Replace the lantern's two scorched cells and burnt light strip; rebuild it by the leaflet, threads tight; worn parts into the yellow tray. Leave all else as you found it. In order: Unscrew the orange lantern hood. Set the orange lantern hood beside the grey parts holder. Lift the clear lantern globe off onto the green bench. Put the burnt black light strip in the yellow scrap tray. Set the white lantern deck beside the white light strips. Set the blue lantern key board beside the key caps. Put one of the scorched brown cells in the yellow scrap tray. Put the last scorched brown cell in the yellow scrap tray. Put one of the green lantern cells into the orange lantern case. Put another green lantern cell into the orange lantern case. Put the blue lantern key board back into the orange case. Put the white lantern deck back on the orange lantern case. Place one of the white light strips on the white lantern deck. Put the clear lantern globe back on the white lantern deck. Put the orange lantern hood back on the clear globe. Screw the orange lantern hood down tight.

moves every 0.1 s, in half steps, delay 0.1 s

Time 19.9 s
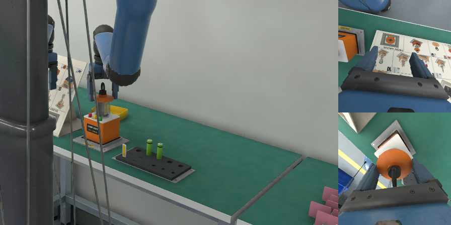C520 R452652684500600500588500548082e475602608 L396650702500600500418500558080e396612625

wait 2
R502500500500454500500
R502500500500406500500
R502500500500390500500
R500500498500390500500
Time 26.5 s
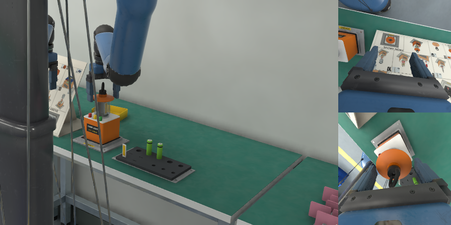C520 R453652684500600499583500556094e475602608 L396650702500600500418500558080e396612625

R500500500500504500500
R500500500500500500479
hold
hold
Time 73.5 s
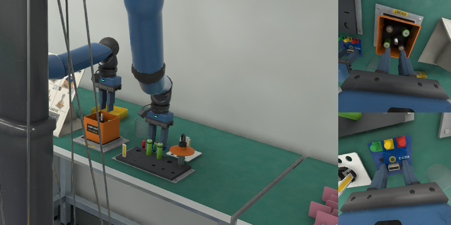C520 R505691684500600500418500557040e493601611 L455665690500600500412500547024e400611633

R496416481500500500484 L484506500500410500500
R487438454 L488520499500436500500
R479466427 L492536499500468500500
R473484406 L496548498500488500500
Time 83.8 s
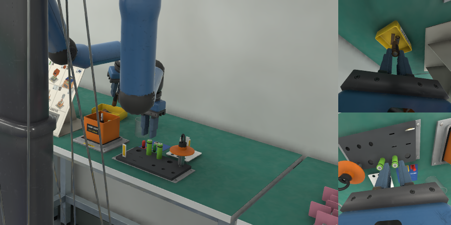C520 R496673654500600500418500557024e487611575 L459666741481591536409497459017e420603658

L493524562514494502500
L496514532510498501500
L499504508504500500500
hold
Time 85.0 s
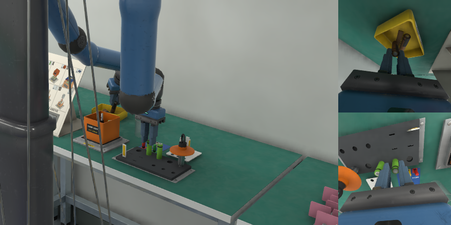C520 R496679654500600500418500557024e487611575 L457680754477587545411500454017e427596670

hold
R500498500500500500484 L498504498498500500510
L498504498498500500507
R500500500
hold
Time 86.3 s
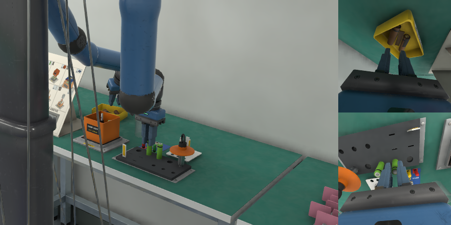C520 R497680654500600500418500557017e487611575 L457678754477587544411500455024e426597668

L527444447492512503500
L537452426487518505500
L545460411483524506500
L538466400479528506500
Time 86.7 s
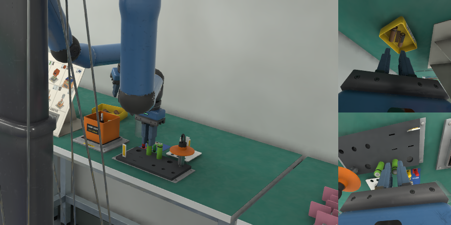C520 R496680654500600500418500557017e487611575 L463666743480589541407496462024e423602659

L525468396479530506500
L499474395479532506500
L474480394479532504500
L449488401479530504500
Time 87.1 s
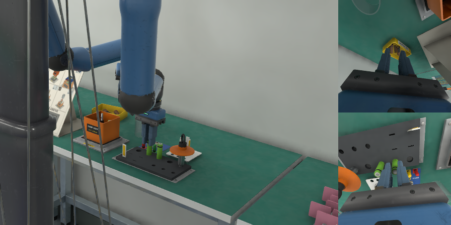C520 R497680654500600500418500557017e487611575 L468659721484593532402488485024e418607648

L434492410480530502500
L423494418482530500500
L416494427482530500500
L406494444482530500500
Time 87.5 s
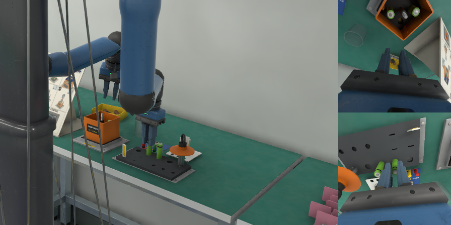C520 R497680654500600500418500557017e487611575 L455656701490597522401487510024e402611634

L400494464482532500540
L395492485484532498540
L393492503486530498540
L394492513486528498540
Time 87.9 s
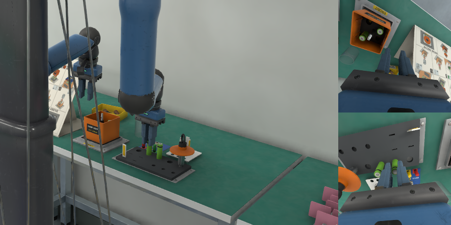C520 R496680654500600500418500557017e487611575 L433655693495599511407492535024e391611622

L397490518486528496540
L412492516488524497533
R500494500 L432494512492518499500
R500472500 L463498508496510502500
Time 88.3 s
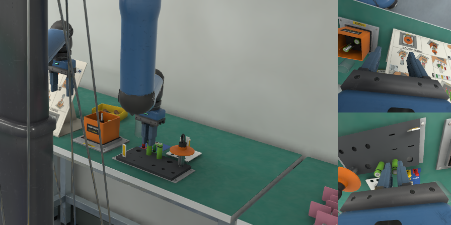C520 R497680654500600500418500557017e487611575 L412653696500600502416499554072e394611618

R500446500 L488498503
R498426502
R491418505498498500500 L500500500
R473428521498488500500 L500500500500500500500
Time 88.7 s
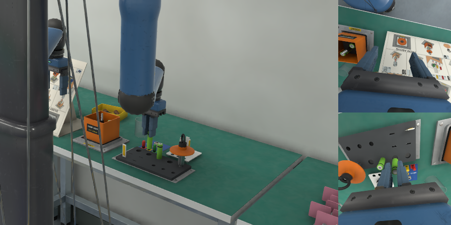C520 R496672654500600500418500557017e487611575 L407652696500600500418500557080e395611619

R453446539500476500500
R435462551500466500500 L500500502
R426468560500460500500
R422472561500460500500
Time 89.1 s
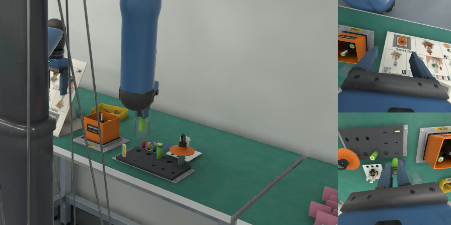C520 R487657662500600500410500543017e487611583 L407652696500600500418500557080e395611619

R420474563500460502500
R420478563500460502500
R420484563502460500500
R420490563502462500500
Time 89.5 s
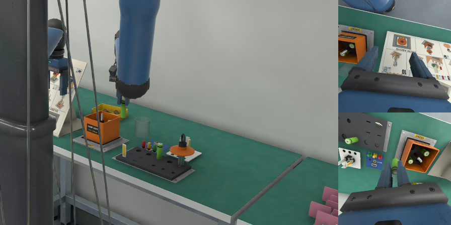C520 R472652674500600500402500517017e482607598 L407652697500600500418500557080e395611620

R426496560500464502500
R440512547500470502500
R458532531502480500500
R480558516502490500500
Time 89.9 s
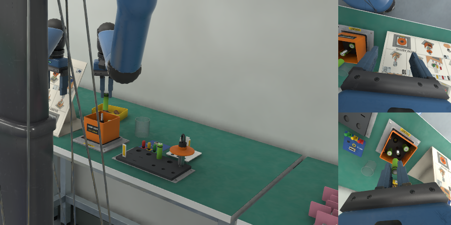C520 R454652688500600499401500487017e475600612 L407652697500600500418500557080e395611619

R496578503
R502576498
R502562498
R502534500
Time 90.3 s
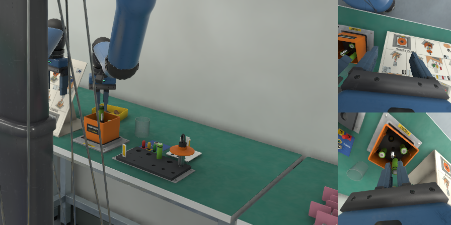C520 R451664690500600500402500482017e473599614 L407652697500600500418500557080e395611619

hold
hold
R500500498
hold
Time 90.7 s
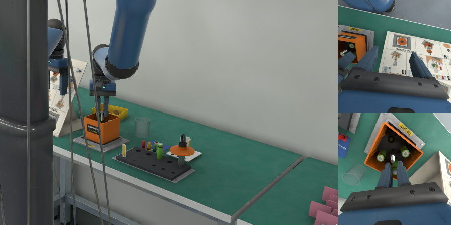C520 R451671691500600500402500482017e473599615 L407652697500600500418500557080e395611619

R500500498502500500500
R500502498504498500500
R500506500
R500508500
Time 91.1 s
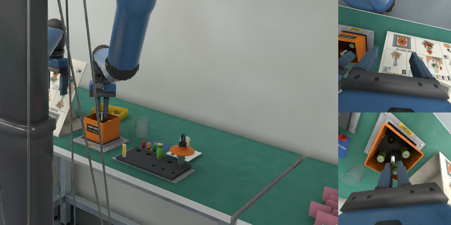C520 R451671690500600502402500482017e474599613 L407652697500600500418500557080e395611619

R500510500
R500512500
R500510500
R500510500
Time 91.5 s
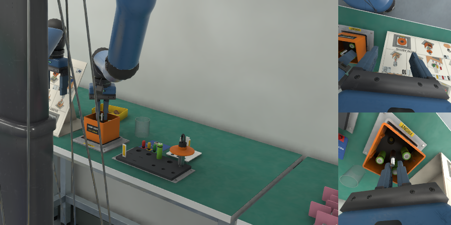C520 R451674690500600502402500482017e473599614 L407652697500600500418500557080e395611619

R500510500
R500510500
R500510500500500500510
R500506498500500500507
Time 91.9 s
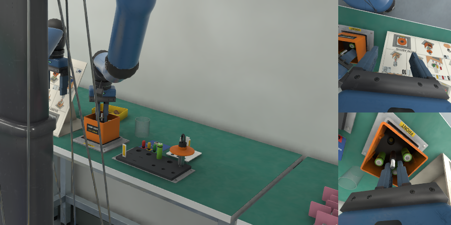C520 R451676690500600502402500482017e473599614 L407652697500600500418500557080e395611619

hold
hold
hold
hold
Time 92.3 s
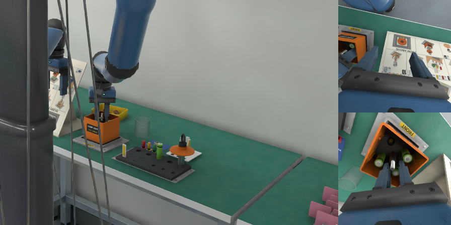C520 R451677690500600502402500482024e473599614 L407652697500600500418500557080e395611619

hold
hold
R500472500
R502444500500502500500
R513434490500506500500
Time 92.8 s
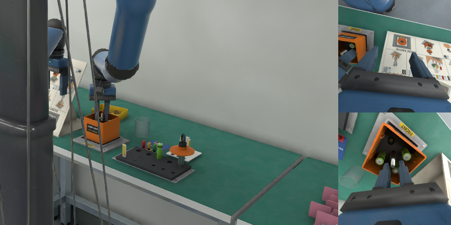C520 R451674690500600502402500482024e473599614 L407652697500600500418500557080e395611619

R527440473500512500500
R548464453498520500500
R566488439498528500500
R577502431498534500500
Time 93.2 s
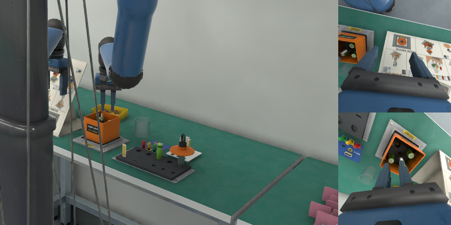C520 R457662685500600502400500490024e477604606 L407652697500600500418500557080e395611620

R581508429498536500500
R587514434498536500500
R590518440498536500500
R591522446500536500500
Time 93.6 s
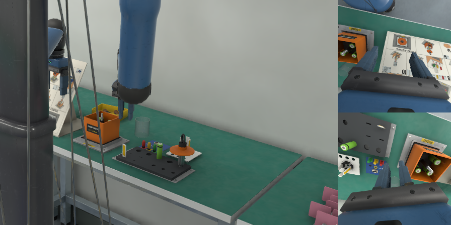C520 R477664668500600501402500520024e484609590 L407652696500600500418500557080e395611620

R591524448500536500500
R591526448498534500500
R590524452498534500500
R575520459498528498500
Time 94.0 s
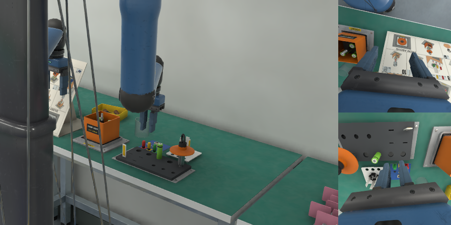C520 R497670657499600501411499546024e487611578 L407652697500600500418500557080e395611620

R558516469498522498500
R532510484500512498500
hold
hold
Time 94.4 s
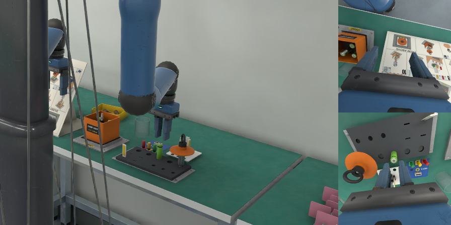C520 R508672651500600500418499557024e488611574 L407652696500600500418500557080e395611619

hold
R500514500
R500530500498500500500
R500534500
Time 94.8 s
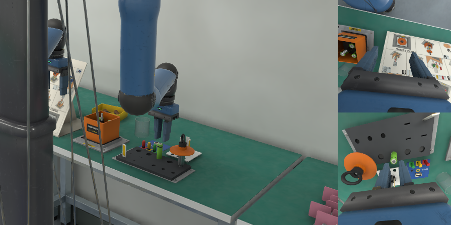C520 R508675651500600500418500557024e488611574 L407652697500600500418500557080e395611619

R500530502
R500518502
hold
hold
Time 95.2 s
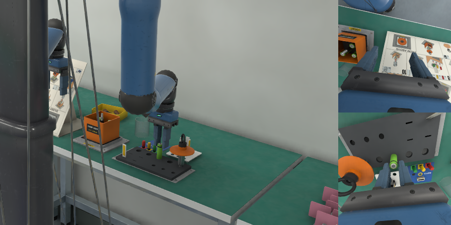C520 R508680651500600500418500557024e488611575 L407652697500600500418500557080e395611619

R500500498500500500484
hold
hold
hold
hold
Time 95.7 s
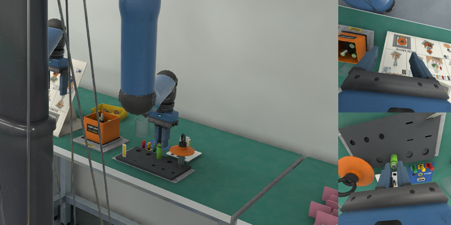C520 R508680651500600500418500557017e488611575 L407652696500600500418500557080e395611619

hold
R500470500
R500440502
R498422502
R489418505500498500500
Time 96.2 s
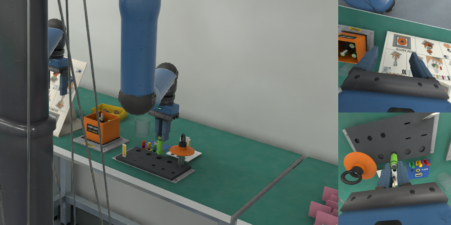C520 R508672652500600500418500557017e488611574 L407652697500600500418500557080e395611619

R466432516500486500500
R442452529500474500500
R423468539500466502500
R410474544500462502500
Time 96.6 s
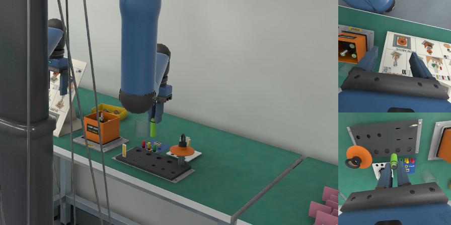C520 R499658656501600500411501546017e488611577 L407652696500600500418500557080e395611619

R406476547500462500500
R406478547500460500500
R406478547500460502500
R406478547500462502500
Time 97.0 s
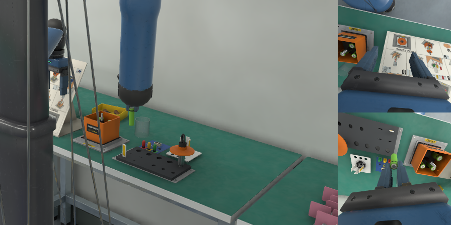C520 R478653666501600500402501517017e485610587 L407652697500600500418500557080e395611619

R408484547500462502500
R410492544502464502500
R427508536502470502500
R449526526500478500500
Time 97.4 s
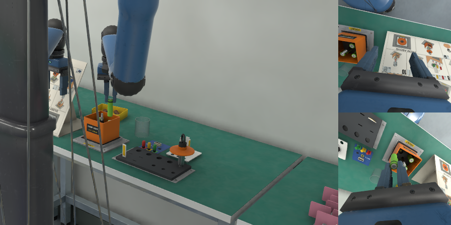C520 R458651676500600500401500490017e479606599 L407652697500600500418500557080e395611619

R472556513500488500500
R492578503
R502580498
R504564498
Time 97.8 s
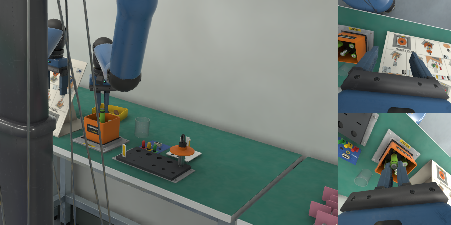C520 R453664679500600500402500482017e476605603 L407652697500600500418500557080e395611619

R502536498
hold
hold
hold
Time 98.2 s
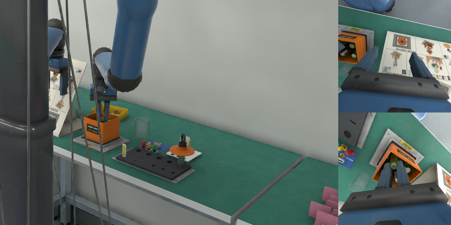C520 R453671679500600500402500482017e476605603 L407652697500600500418500557080e395611619

R500500500
R500500500502500500500
R498504500
R498508498
R500510500
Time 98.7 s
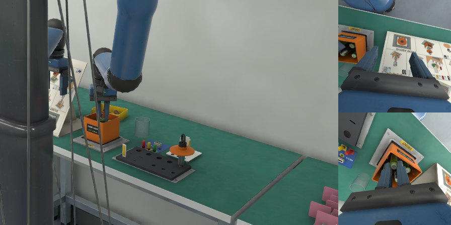C520 R453671679500600501402500482017e477605602 L407652697500600500418500557080e395611619

R500510500
R500510500
R500510500
R500510500
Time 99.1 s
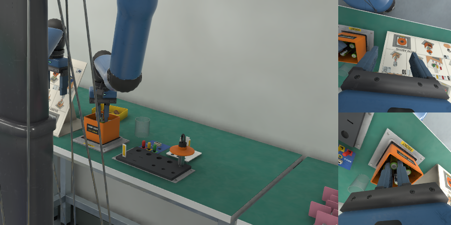C520 R453673679500600501402500482017e476605602 L407652697500600500418500557080e395611619

R500510500
R500510500502500500510
R500506500500500500507
R500502498
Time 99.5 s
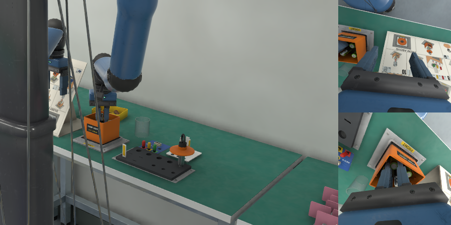C520 R453676679500600501402500482017e476605603 L407652697500600500418500557080e395611619

hold
hold
hold
R500472500
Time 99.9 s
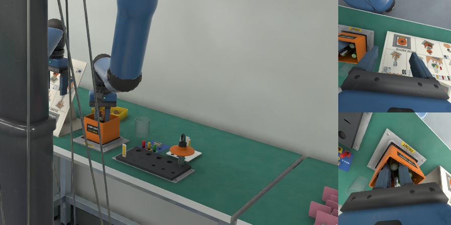C520 R453677679500600501402500482024e476605603 L407652697500600500418500557080e395611619

R502446500500502500500
R516438502500506500500
R534442504500512500516
R559464509500524500500
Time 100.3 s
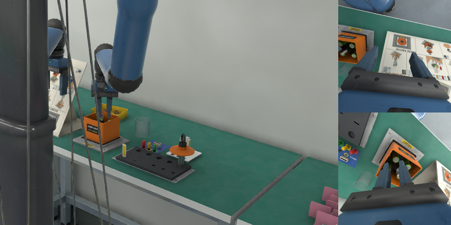C520 R455666679500600501401500485024e477605602 L407652697500600500418500557080e395611619

R581490514500534500500
R595506513498540500500
R601514514498544500500
R599524512500544500500
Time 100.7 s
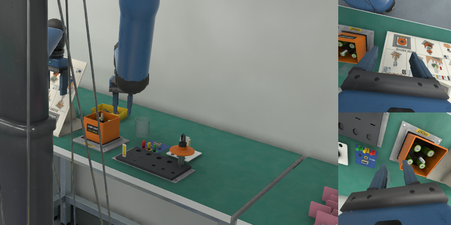C520 R474664682500600501401500512040e482606602 L407652697500600500418500557080e395611619

R598536508500542500500
R594542507500542500500
R590544507500542498500
R574538505500534498500
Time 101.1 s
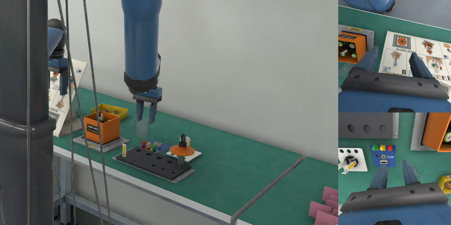C520 R495672684499600500410499543040e488605604 L407652696500600500418500557080e395611619

R556528505500526498500
R530514504500514498500
R508504499
R500500498500500500500
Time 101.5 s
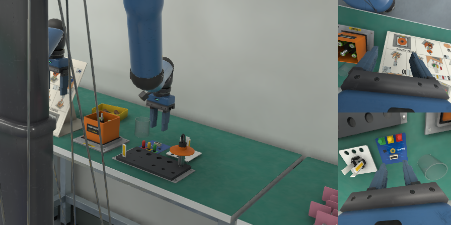C520 R505677684500600500418500557040e492604607 L407652697500600500418500557080e395611619

hold
R500502500
R500516498
R500534498
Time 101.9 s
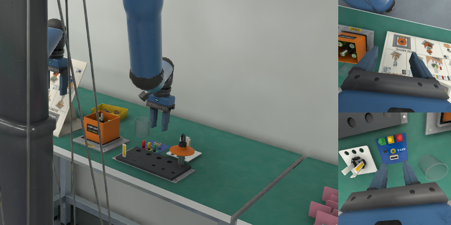C520 R505678684500600500418500557040e492604607 L407652696500600500418500557080e395611619

R500548500
R500554500
R500552500
R500544498
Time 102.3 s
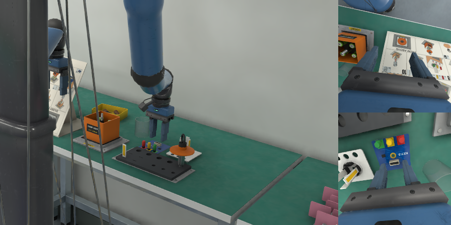C520 R505689684500600500418500557040e493602609 L407652697500600500418500557080e395611619

R500524500
hold
hold
R500498498500500500472
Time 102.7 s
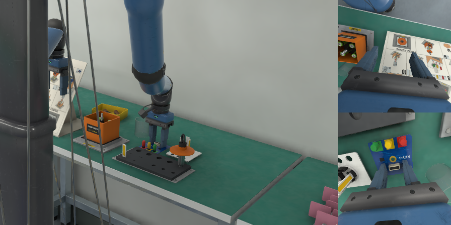C520 R505693684500600500418500557040e493601612 L407652697500600500418500557080e395611619

hold
R500500500
hold
hold
hold
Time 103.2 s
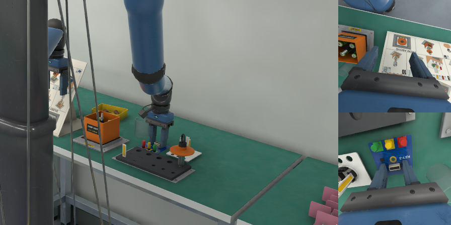C520 R505693684500600500418500557040e493601612 L407652697500600500418500557080e395611619

hold
hold
hold
hold
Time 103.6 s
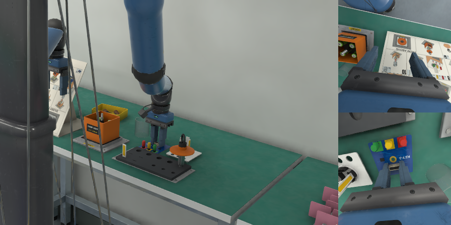C520 R505693684500600500418500557025e493601612 L407652697500600500418500557080e395611619

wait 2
R500470500
R498438500
R486420500
R469412502500500502500
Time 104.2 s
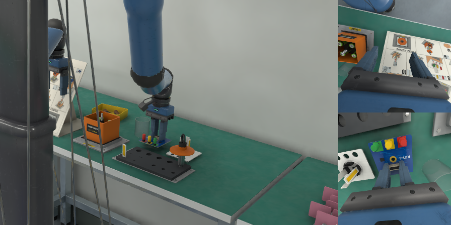C520 R505687684500600500418500557025e493603609 L407652697500600500418500557080e395611620

R445416503
R423426507498500504500
R408440509498500504500
R400452510499500506500
